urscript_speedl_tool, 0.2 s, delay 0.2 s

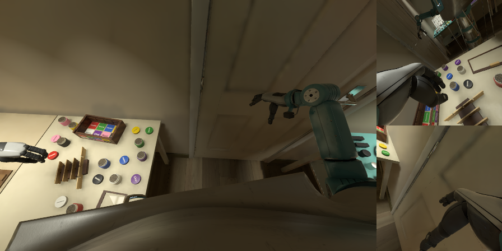R 334 482 381, 0 100 0, -44 0 90, 96, tips 15 -12 123, 21 106 124, 4 106 125. L -581 504 166, 6 100 1, -95 6 -30, 13, tips 15 -33 124, 23 -60 125, 6 -61 126. Base. Head -9 57. Camera 740, 0 84 54, 100 0 0

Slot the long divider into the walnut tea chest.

speedl(in_tool([0.000, 0.000, 0.000, 0.00, 0.00, 0.00]), a=5) # right
rq_move(0) # right
set_thumb([0.000, 0.000, 0.000]) # right
set_index([0.000, 0.000, 0.000]) # right
set_middle([0.000, 0.000, 0.000]) # right
speedl(in_tool([0.000, 0.000, 0.000, 0.00, 0.00, 0.00]), a=5) # left
rq_move(219) # left
set_thumb([0.000, 0.000, 0.000]) # left
set_index([0.000, 0.000, 0.000]) # left
set_middle([0.000, 0.000, 0.000]) # left
set_base([0.063, -0.013, -0.01])
set_head([0.00, 0.00])
